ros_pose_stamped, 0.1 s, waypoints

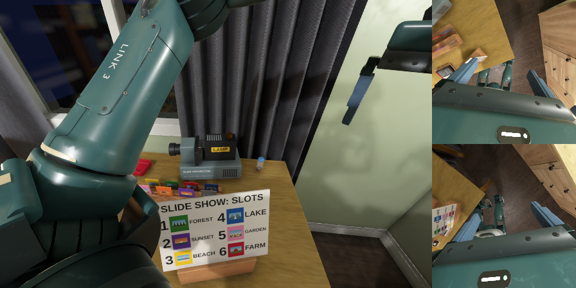R 353 -264 415, 0 0 -100, 0 -100 0, 110. L 418 -1 393, 0 0 -100, -1 -100 0, 107. Base. Head 41 34. Camera 96 57 505, 62 54 -56, 66 -75 0
right_pose: {position: {x: 0.3532, y: -0.2643, z: 0.4146}, orientation: {x: -1.000, y: 0.000, z: -0.001, w: 0.000}}
right_gripper: {position: 0.1100}
left_pose: {position: {x: 0.4179, y: -0.0014, z: 0.3925}, orientation: {x: -1.000, y: 0.006, z: 0.000, w: 0.000}}
left_gripper: {position: 0.1067}
base: {forward: 0.0000, left: 0.0000, turn_left: 0.000}
head: {pan: 0.717, tilt: 0.599}

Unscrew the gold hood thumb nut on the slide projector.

right_pose: {position: {x: 0.3536, y: -0.2638, z: 0.4141}, orientation: {x: -1.000, y: 0.000, z: -0.001, w: 0.000}}
left_pose: {position: {x: 0.4301, y: 0.0318, z: 0.3795}, orientation: {x: -0.999, y: 0.045, z: 0.000, w: 0.000}}
left_gripper: {position: 0.0667}
base: {forward: 0.0001, left: 0.0000, turn_left: 0.000}
head: {pan: 0.711, tilt: 0.597}
